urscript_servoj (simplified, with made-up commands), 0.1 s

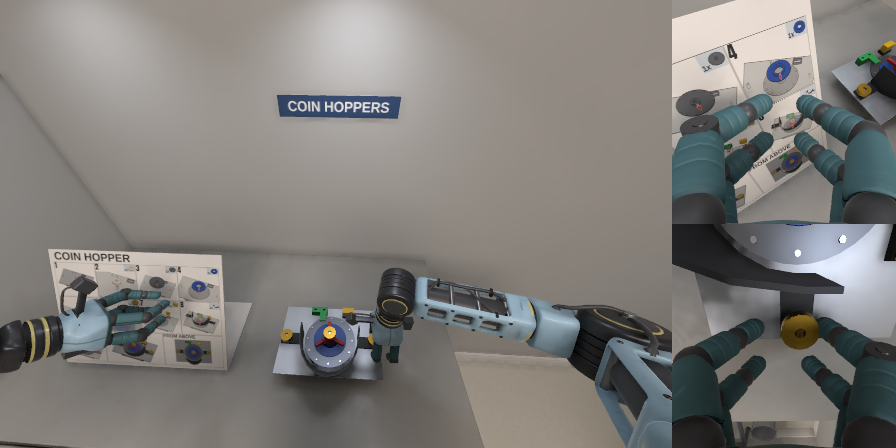R joints 53 47 -78 115 61 -86 76, 390 -146 69, 1 1 -100, 99 -16 1, 39, tips 19 -23 131, 19 32 132, -19 23 131, -19 -24 132. L joints 49 108 -73 124 145 -21 21, 443 332 228, 62 -53 -57, -64 -76 0, 18, tips 18 17 130, 19 -17 131, -19 -17 131, -19 17 131. Torso joints 813. Base. Camera 140 -6 665, 77 -9 -63, -11 -99 0
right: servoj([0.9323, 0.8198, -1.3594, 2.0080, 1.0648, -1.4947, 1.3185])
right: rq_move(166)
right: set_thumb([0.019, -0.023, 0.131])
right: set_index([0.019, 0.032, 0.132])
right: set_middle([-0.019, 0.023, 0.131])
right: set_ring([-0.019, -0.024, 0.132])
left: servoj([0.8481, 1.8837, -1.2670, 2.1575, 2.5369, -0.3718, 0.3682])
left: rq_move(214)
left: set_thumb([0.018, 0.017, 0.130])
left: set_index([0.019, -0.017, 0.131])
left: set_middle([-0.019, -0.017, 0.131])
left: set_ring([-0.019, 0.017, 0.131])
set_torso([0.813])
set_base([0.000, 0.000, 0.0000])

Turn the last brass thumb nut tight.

right: servoj([0.9409, 0.9000, -1.3574, 1.9972, 1.1032, -1.4604, 1.2416])
right: rq_move(183)
right: set_thumb([0.019, -0.024, 0.131])
right: set_index([0.019, 0.023, 0.130])
right: set_middle([-0.019, 0.024, 0.131])
left: servoj([0.8499, 1.8825, -1.2698, 2.1545, 2.5393, -0.3731, 0.3648])
left: rq_move(213)
set_base([0.000, 0.000, -0.0005])
